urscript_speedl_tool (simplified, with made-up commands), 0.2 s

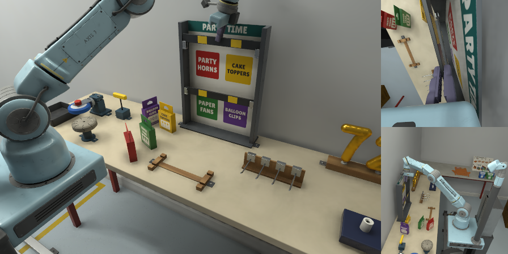R 98 191 923, -20 96 18, 52 -5 85, 5. Camera 598, -1 52 86, 100 3 0

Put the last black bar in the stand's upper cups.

speedl(in_tool([-0.009, 0.001, 0.036, 0.00, 0.00, 0.00]), a=5)
rq_move(247)
